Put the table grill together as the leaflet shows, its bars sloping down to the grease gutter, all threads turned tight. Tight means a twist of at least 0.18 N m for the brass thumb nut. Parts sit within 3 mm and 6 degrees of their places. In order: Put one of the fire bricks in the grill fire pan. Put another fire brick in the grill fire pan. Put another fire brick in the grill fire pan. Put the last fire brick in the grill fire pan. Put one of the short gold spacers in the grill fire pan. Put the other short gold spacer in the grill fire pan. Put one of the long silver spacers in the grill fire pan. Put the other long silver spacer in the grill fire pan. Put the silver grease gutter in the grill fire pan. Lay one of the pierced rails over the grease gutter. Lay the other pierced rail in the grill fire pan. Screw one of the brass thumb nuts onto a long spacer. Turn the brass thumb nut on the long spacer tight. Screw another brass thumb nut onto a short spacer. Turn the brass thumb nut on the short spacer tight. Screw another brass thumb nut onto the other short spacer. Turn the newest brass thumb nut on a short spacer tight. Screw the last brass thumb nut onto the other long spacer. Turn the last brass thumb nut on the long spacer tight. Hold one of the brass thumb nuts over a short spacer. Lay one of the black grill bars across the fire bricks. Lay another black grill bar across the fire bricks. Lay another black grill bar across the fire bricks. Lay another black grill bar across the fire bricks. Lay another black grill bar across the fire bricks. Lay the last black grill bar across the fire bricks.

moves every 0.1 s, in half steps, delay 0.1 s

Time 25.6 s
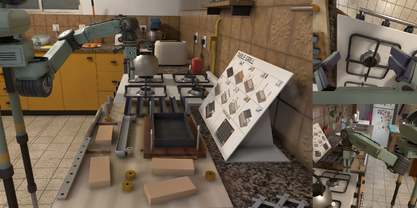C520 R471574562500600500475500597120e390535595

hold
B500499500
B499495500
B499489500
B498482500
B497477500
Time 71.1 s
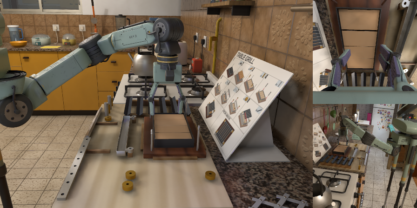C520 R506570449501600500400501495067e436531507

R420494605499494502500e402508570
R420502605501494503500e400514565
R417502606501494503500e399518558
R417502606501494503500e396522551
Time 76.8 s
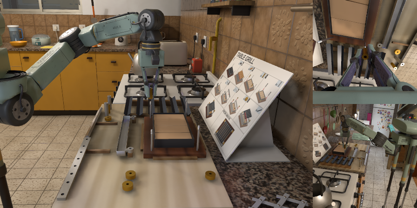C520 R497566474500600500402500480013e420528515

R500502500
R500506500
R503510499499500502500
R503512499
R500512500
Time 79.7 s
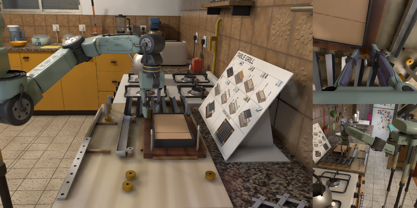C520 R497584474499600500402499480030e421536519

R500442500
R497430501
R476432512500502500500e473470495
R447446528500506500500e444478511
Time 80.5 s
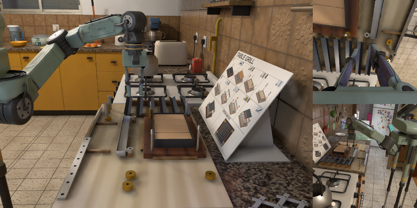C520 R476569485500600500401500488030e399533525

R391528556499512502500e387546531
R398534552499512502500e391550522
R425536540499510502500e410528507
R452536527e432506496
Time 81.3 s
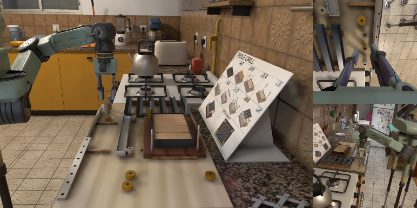C520 R453578497500600500400500497030e372540528

hold
R500516500
R499530497
R499538497
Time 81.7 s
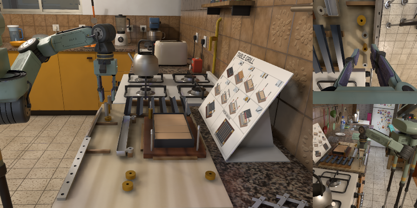C520 R453581497500600500400500497030e371542529

R500536500
R500532500
R500530500500500500478
R500518500
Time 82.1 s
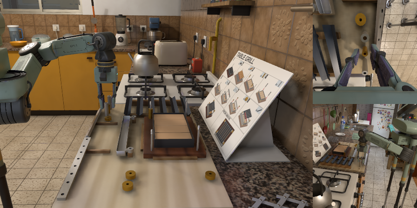C520 R453588497500600500400500497029e371545530

R500506500
hold
hold
hold
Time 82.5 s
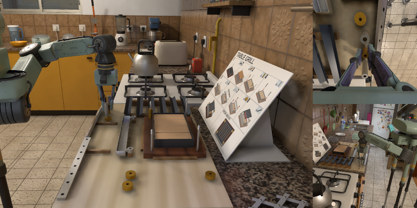C520 R453589497500600500400500497014e371546530

hold
R500500500500500500494
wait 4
R500496500
R500482500
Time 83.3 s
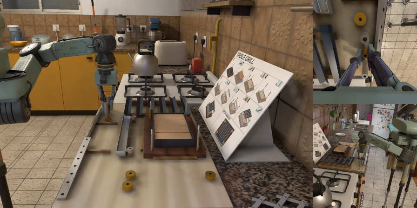C520 R453588497500600500400500497013e371546530

R500464500
R502446496
R507434488e515460488
R523424460500502500500e541444483
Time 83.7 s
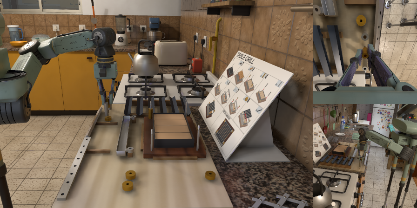C520 R454579496501600500400501497013e372541529

R538422432501504503500e568440482
R552434405501506503500e602458486
R560456394500506500500e613470483
R563474389498508499500
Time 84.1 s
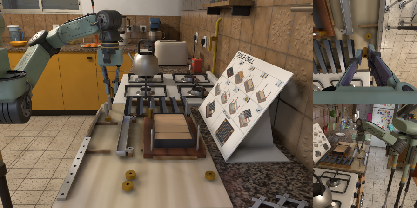C520 R463565479499600501400499501013e391531525

R566482383498508499500e620476466
R564488382498508499500e624488461
R565492385501506498500e621490451
R567490382499506497500e627500443
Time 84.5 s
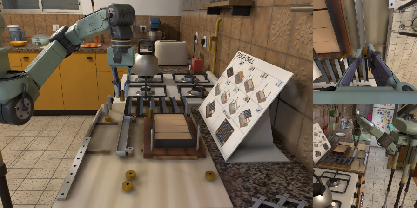C520 R476562455499600500400499506013e415527516

R565490381498508499500e618498431
R565492385498508499500
R565496385499506497500e599498414
R563502389499506497500e598516416
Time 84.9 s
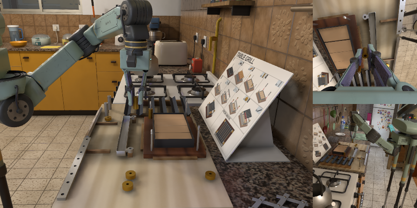C520 R490560431499600500401499511013e438525500

R559512397499506497500
R542522425
R525526457499502497500
R512520481498502499500
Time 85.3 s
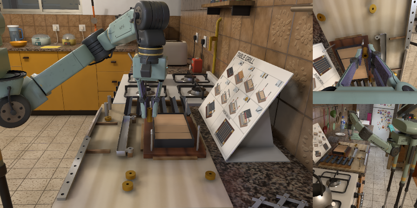C520 R498563415500600500401500514013e451528487

hold
hold
hold
hold
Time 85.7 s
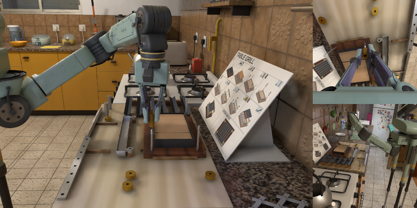C520 R499565414500600500401500515013e452529487

R502504501
R502508501
R500512500
R500512500
R500510500
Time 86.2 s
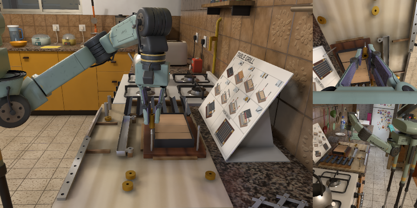C520 R499566414500600500401500515013e452530487

R501510498
R501510498
R500512500
hold
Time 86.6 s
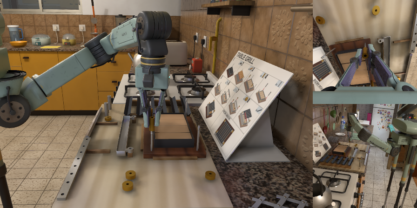C520 R499569414500600500401500515013e452531488

hold
hold
R502520501
R500542500
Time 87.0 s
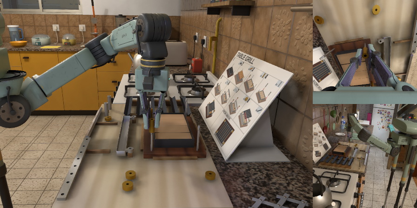C520 R499570414500600500401500515013e452532488

R500560500e504522514
R500560500e502520513
R499550502
R500534500500500500516
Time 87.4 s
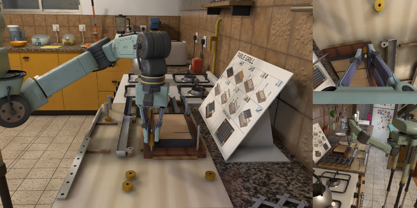C520 R499582414500600500401500515013e453536490

R500518500
hold
hold
hold
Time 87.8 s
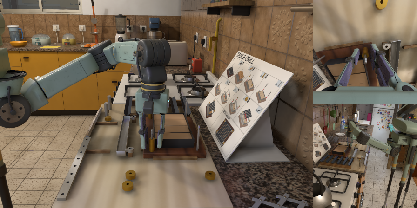C520 R499584414500600500401500515030e454537491

hold
R500496500
R500480500
R500460500
R500442500
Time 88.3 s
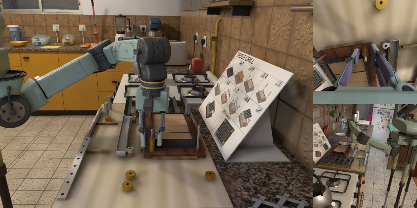C520 R499580414500600500401500515030e453536490

R497434505500500500503
R483434527500504500500e474470511
R465444554500508500500e457476538
R450466582500510500500e444494568
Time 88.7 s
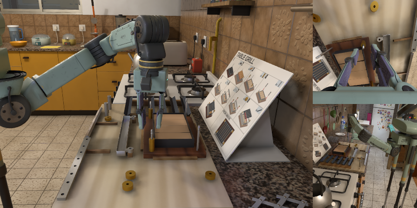C520 R496567419500600500401500517033e448531493

R440486597500514500500e434512583
R433500605502514501500e427524588
R433504605501514503500e424532584
R434504603501514503500e421534578
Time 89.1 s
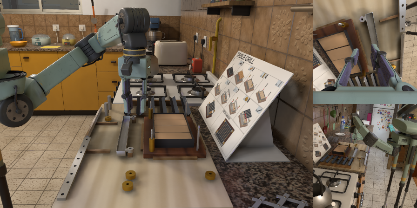C520 R483566440501600500404501526033e434534510

R433506605501516503500e404522571
R433508605502516501500e388510563
R434508603500514500500e374498551
R433508605499514502500e367500543
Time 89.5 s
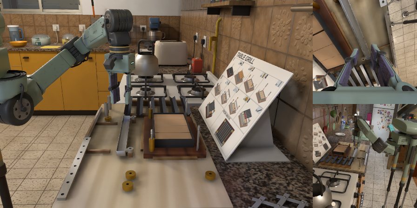C520 R470567461501600500407501536033e412538524

R433510605501514503500e370504533
R438514596502514501500e381508521
R445520587502512501500e390508512
R460526563501510503500e413500502
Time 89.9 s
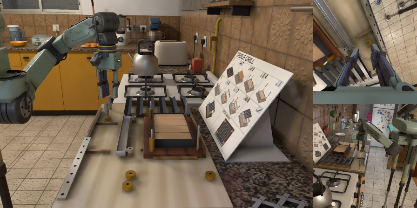C520 R457570481501600500411501545033e386539529

R476526537e444492495
R489518517502502501500e469490495
Re488496498
R500500500500500500500
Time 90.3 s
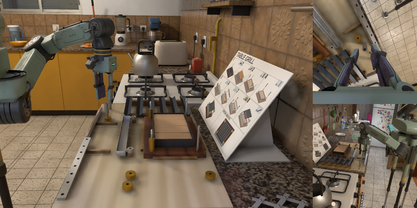C520 R454574486500600500412500547033e378538528

hold
R502502501
R500516500
R500532500
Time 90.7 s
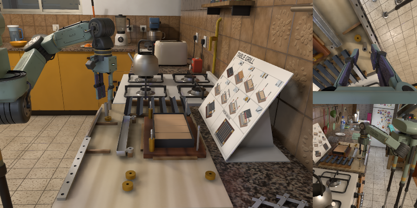C520 R454575486500600500412500547033e378539529

R498542499
R500542500
R500540500
R500534500500500500475e494510503
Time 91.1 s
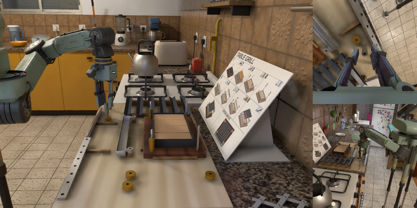C520 R454583486500600500412500547033e378543530

R500522500
hold
hold
hold
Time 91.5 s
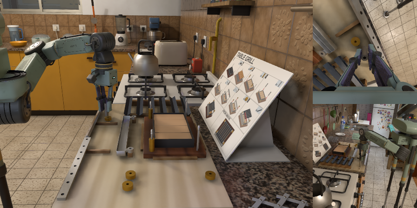C520 R454586486500600500412500547014e377544530

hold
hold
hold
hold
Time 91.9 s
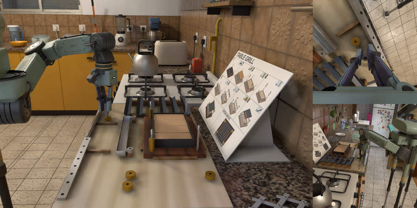C520 R454586486500600500412500547013e377544530

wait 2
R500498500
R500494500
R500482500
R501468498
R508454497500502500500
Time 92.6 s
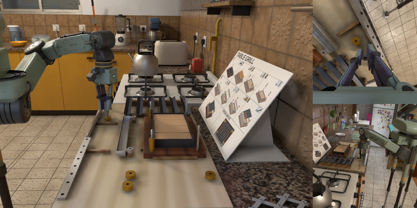C520 R454582486500600500412500547014e377542530

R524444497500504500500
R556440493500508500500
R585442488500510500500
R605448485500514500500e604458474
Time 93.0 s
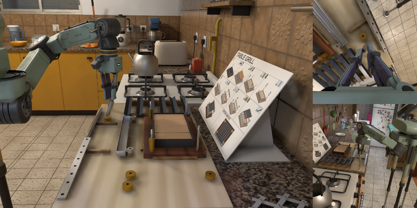C520 R464570485500600499414500552006e389536527

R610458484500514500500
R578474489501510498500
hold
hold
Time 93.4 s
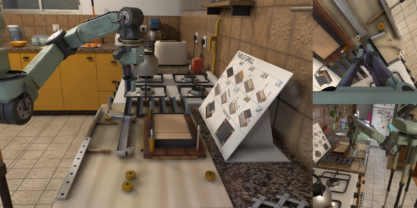C520 R479565482499600499418500557005e404532523

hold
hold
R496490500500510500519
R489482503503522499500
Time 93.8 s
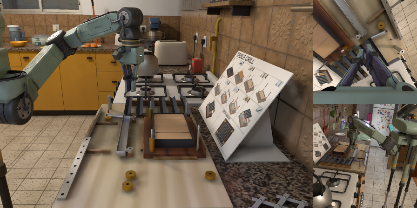C520 R479564482500600500419500559006e403532523

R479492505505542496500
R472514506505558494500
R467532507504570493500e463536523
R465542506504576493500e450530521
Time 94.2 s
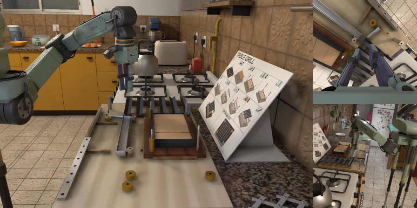C520 R474566483504600502446501584024e400537527

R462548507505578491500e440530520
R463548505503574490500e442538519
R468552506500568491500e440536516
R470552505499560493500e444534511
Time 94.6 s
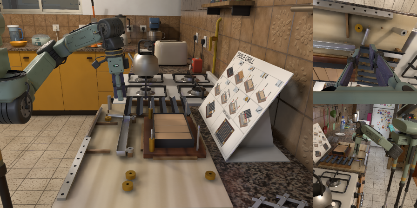C520 R466576485512599500496500600024e387544531

R479548505500544496500e461534509
R487538502499526497500e480532508
R496522500500512500500
hold
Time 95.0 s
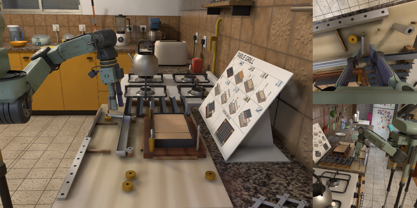C520 R463584485514599497519500598024e381550532

hold
hold
R498516499
R499534497
R499542497
